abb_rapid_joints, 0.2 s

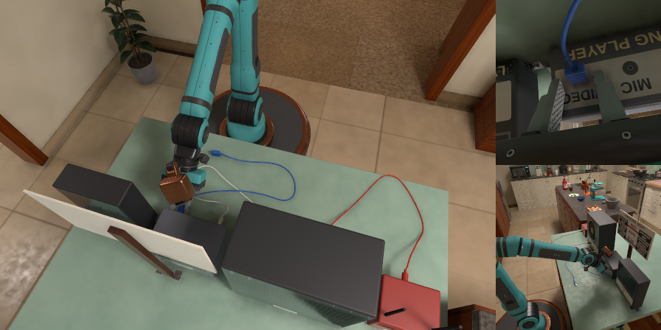R joints -2 -13 128 -3 21 4, 643 14 68, 68 0 -73, -1 100 0, 34. Camera 903 339 881, -47 -20 -86, -31 95 -4
MoveAbsJ [-1.9,-12.5,128.3,-3.2,21.2,3.9], vmax, fine, tool0;
g_MoveTo 33.8;

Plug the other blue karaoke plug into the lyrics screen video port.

MoveAbsJ [-2.9,-14.8,128.5,-9.8,23.8,12.8], vmax, fine, tool0;
